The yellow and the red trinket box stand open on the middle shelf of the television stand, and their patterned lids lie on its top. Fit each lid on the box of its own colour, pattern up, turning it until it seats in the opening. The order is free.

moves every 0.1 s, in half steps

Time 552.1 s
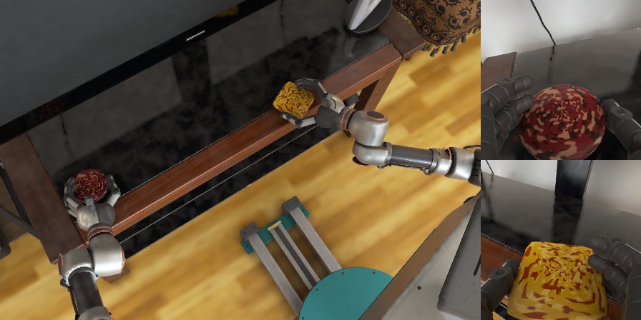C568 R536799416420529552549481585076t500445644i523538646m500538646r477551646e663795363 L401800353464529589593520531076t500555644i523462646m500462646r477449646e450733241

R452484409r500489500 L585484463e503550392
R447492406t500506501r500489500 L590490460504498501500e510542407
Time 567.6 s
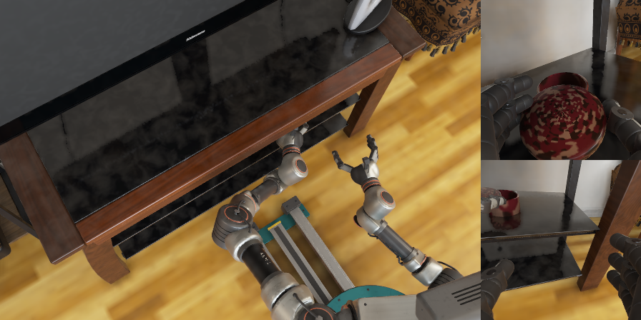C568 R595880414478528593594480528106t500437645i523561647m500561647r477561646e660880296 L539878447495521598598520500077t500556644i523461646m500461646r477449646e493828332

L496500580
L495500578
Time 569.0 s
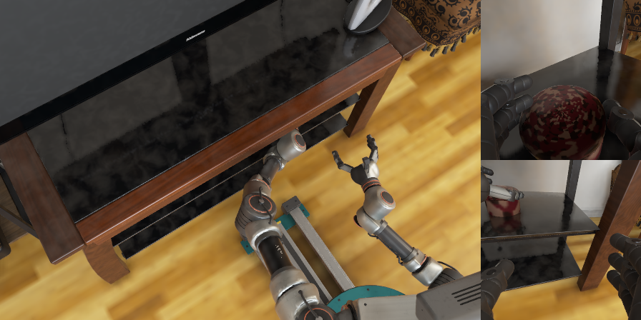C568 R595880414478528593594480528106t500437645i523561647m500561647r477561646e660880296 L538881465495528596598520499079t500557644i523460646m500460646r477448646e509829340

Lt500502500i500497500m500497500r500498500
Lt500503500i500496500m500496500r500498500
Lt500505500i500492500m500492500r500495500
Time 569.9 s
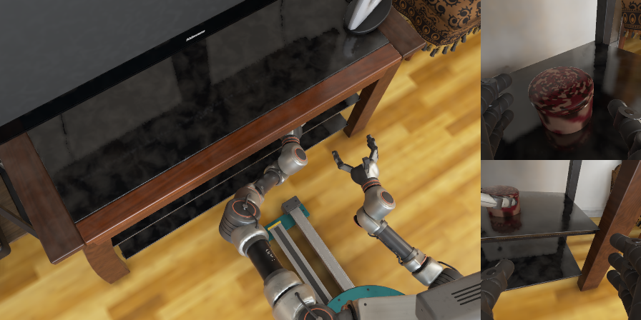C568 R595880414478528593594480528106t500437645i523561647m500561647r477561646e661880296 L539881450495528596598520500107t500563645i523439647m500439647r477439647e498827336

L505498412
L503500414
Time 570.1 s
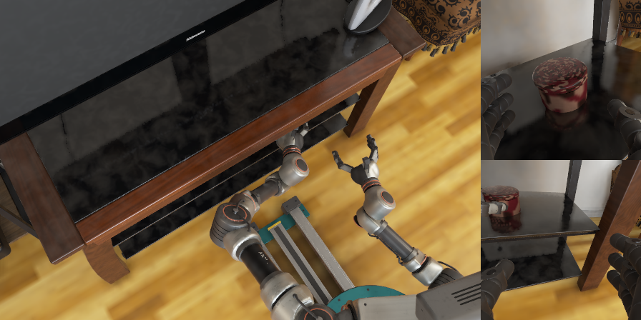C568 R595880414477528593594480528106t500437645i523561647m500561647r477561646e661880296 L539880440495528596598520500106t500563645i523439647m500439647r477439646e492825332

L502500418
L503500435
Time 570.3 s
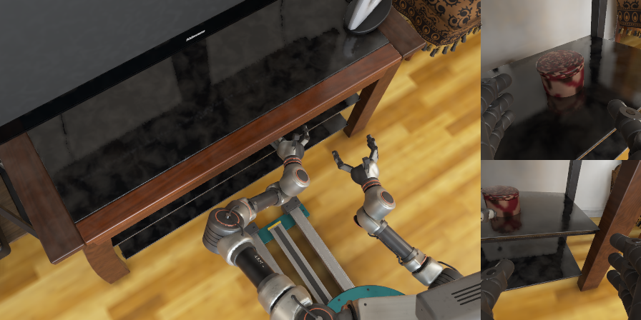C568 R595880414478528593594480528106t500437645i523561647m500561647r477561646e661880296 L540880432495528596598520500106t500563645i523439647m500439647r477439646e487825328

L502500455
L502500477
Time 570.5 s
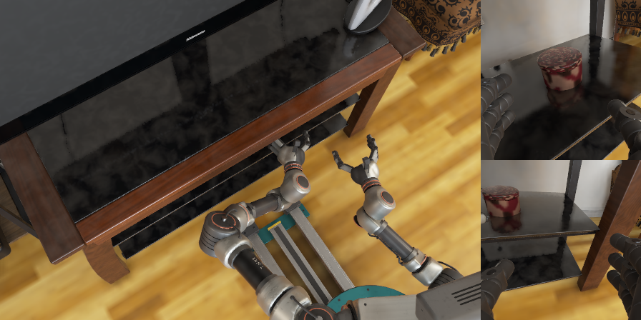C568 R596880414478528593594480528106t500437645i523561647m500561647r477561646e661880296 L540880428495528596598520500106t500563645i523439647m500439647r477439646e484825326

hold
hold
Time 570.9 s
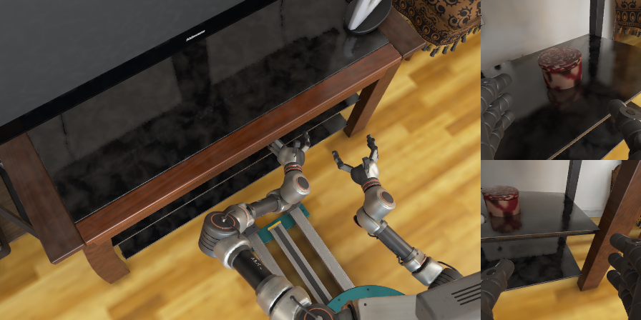C568 R595880414478528593594480528106t500437645i523561647m500561647r477561646e661880296 L540880428495528596598520500106t500563645i523439647m500439647r477439646e484825326

hold
hold
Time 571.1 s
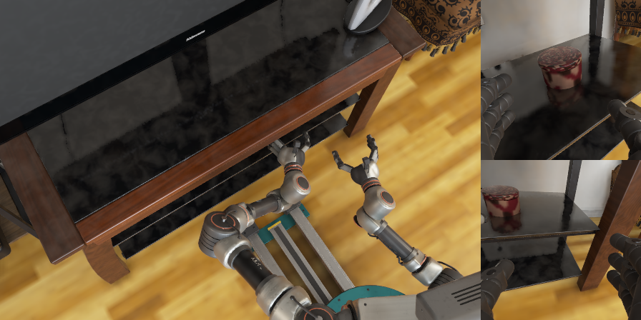C568 R595880414478528593594480528106t500437645i523561647m500561647r477561646e660880296 L540880428495528596598520499106t500563645i523439647m500439647r477439646e484825326

hold
hold
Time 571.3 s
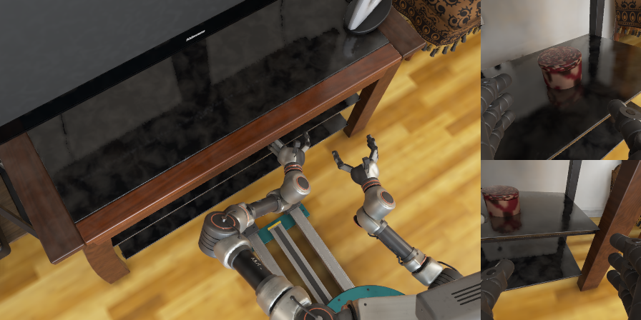C568 R595880414478528593594480528106t500437645i523561647m500561647r477561646e660880296 L540880428495528596598520499106t500563645i523439647m500439647r477439646e484825326

done
